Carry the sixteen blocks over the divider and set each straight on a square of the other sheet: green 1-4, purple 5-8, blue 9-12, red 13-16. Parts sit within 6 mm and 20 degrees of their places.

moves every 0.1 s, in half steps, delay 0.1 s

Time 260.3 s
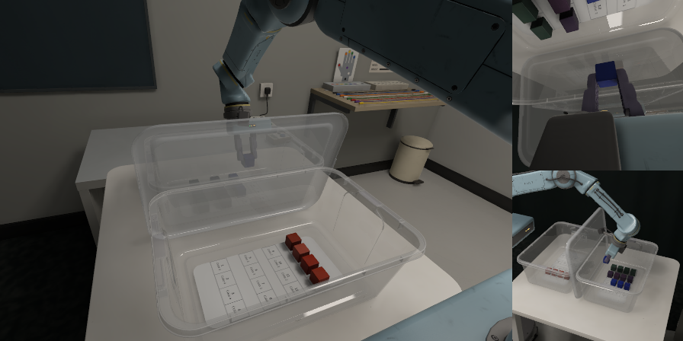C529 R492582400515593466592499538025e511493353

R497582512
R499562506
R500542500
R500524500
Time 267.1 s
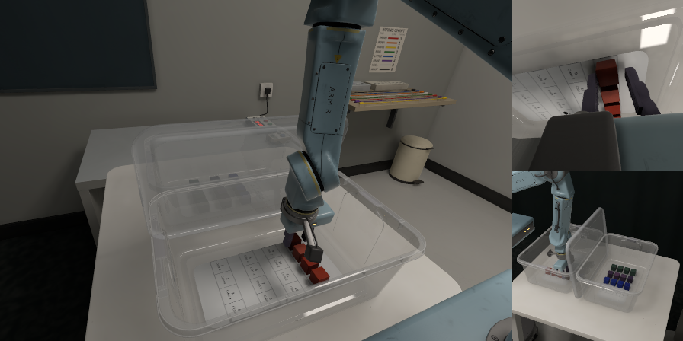C529 R520607361494599516592500539036e528475356

hold
R501500498500498500464
hold
R500500500
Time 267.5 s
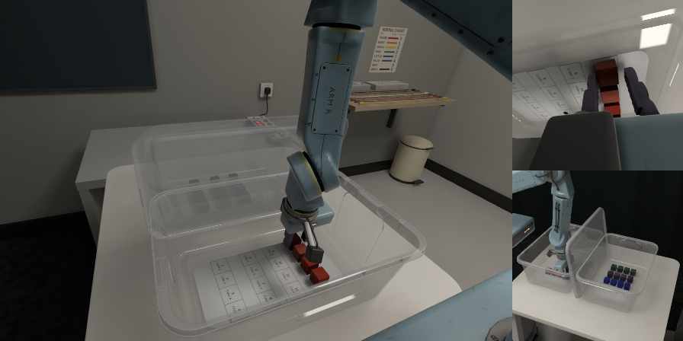C529 R520607361494599516592500540026e529475356

hold
hold
hold
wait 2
R500490500500502500500
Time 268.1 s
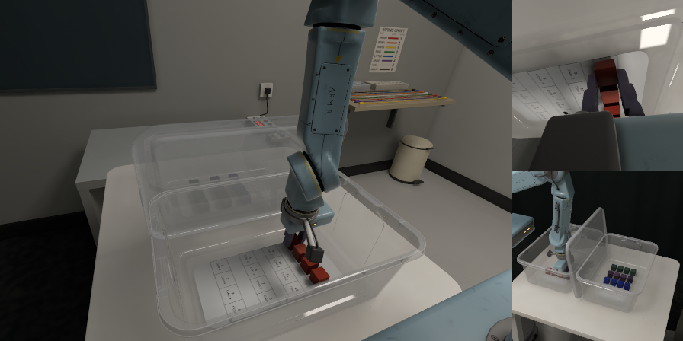C529 R520607361494599516592500540025e529475356

R500476500
R500464500
R499450502
R500430500
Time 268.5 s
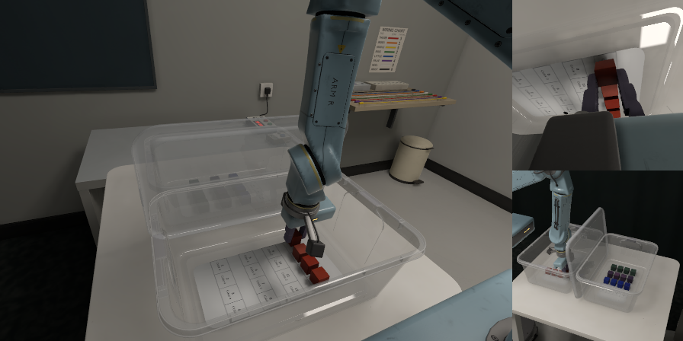C529 R519601361494599516592500539025e529468351

R500412500
R500400500
R501392498
R503386499
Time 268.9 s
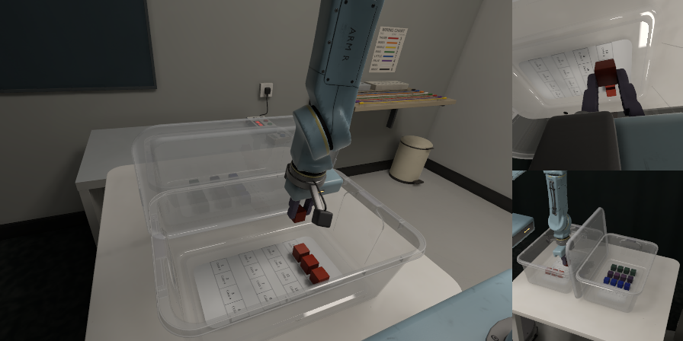C529 R520578361494598516592500539025e532449336

R502386501
R500388504
R499388506
R498388508
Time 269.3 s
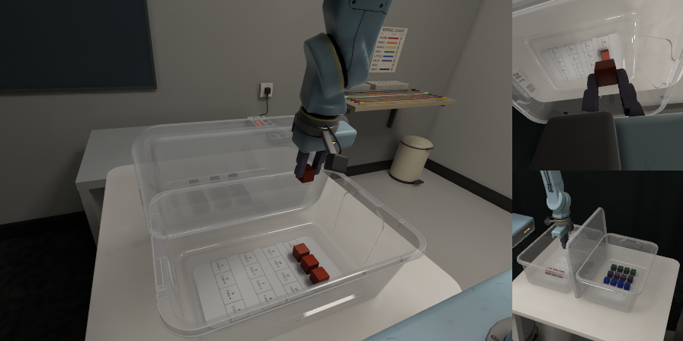C529 R520553361493598516592500539025e536432314

R495390515
R488396534500502500500
R481412553e506490478
R471444577e481510515
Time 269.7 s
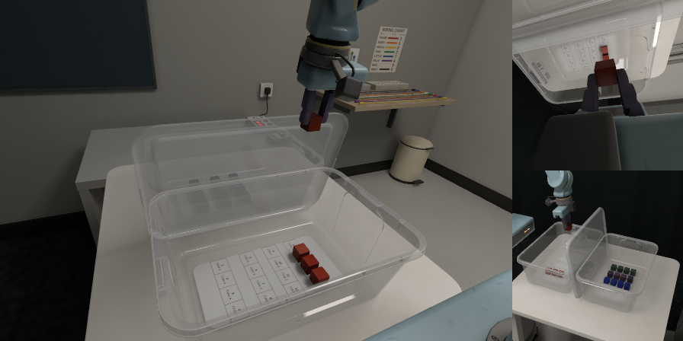C529 R518531367493598516593500538025e541426302

R463474595
R460512601
R462538597
R464556593
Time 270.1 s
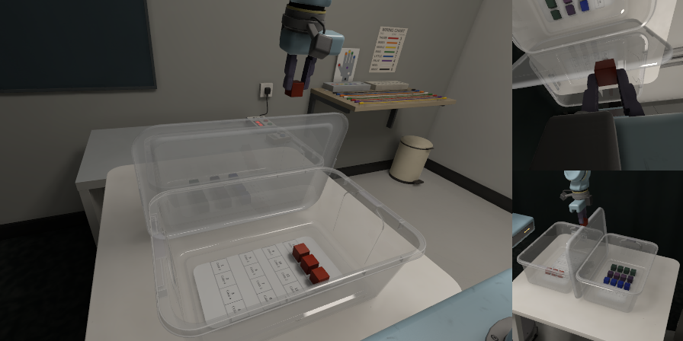C529 R510531388494599516593500538025e532434315

R465568590
R469574583
R470580576
R471586573
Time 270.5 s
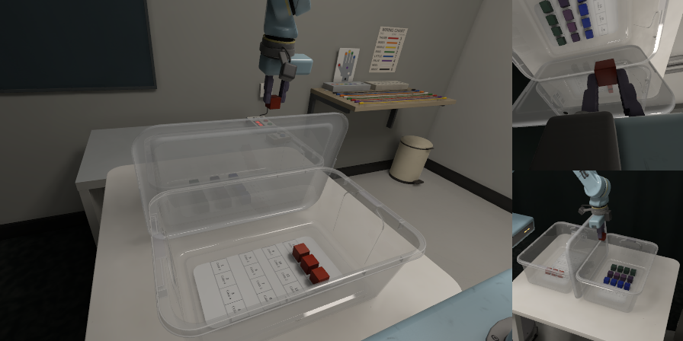C529 R504544404494599516593500538025e524450333

R474590567
R477594562
R479600557
R482604551
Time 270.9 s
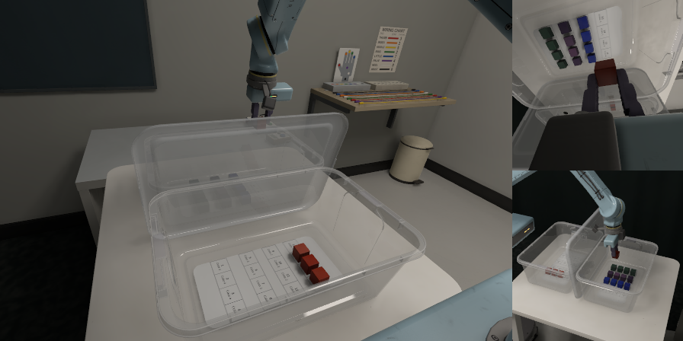C529 R498563418494599516592500538025e519470347

R483602545501502503500
R486602538
R490596531
R494580517
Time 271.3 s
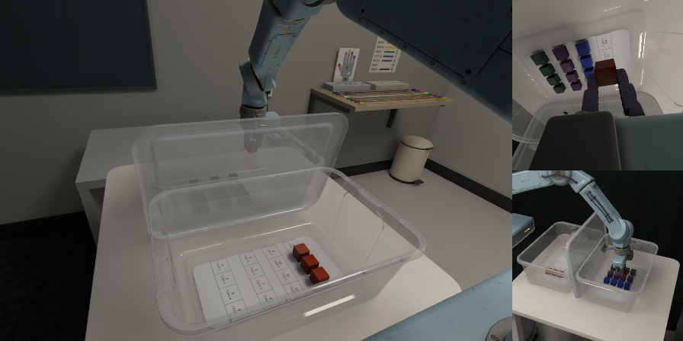C529 R495584427493599515593501537025e517490356

R498564508
R501538503
R500520500
R500510500
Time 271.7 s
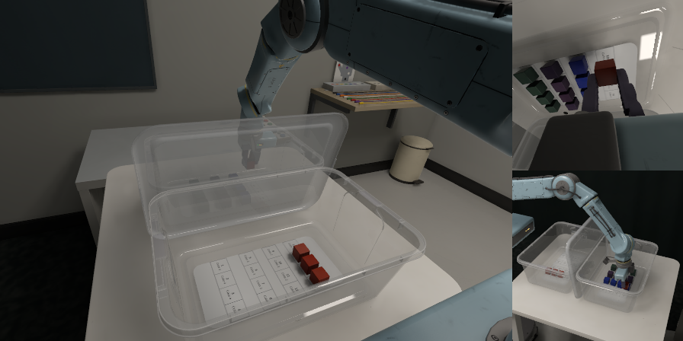C529 R494596429493598516593500537025e517497358

hold
hold
hold
hold
R500514500
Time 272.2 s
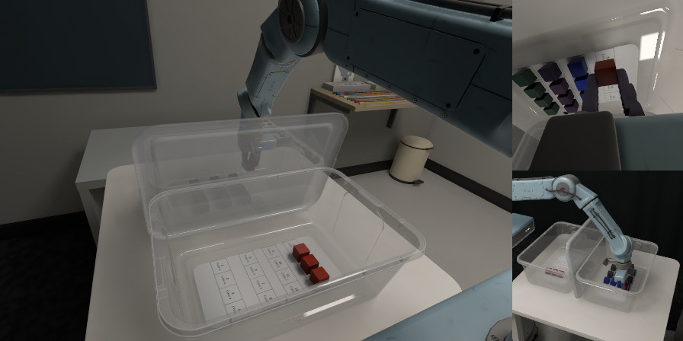C529 R494597429493598516593500537025e517498358

R500528500501498498500
R500538500
R500540500
R502530501
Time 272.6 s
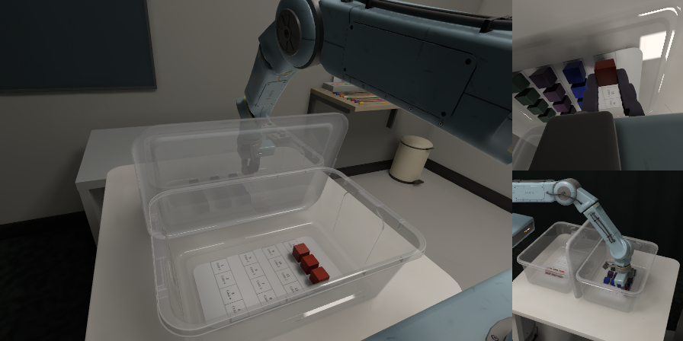C529 R494604429494598516592500538025e516504359

R502518501
R500506500
R500504500500500500511
hold
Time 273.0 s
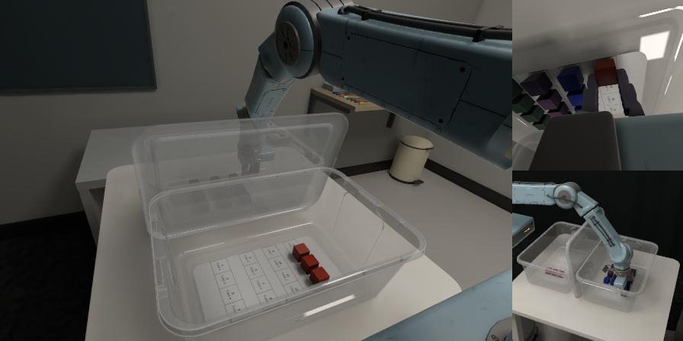C529 R494606429494598516592500538028e517506360

hold
hold
hold
hold
R498488499
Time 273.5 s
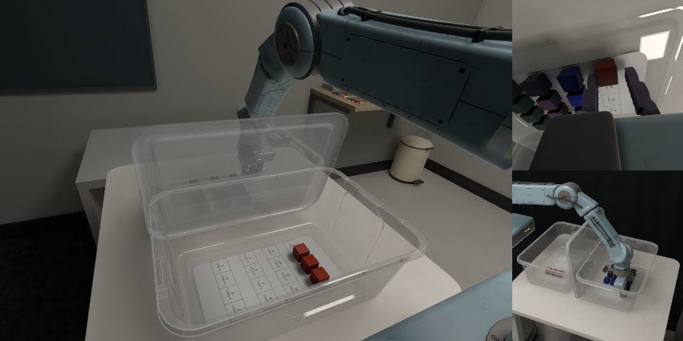C529 R494606429494598516592500538036e517506360

R496474498
R497452496e494460488
R499432493e493444483
R503412484
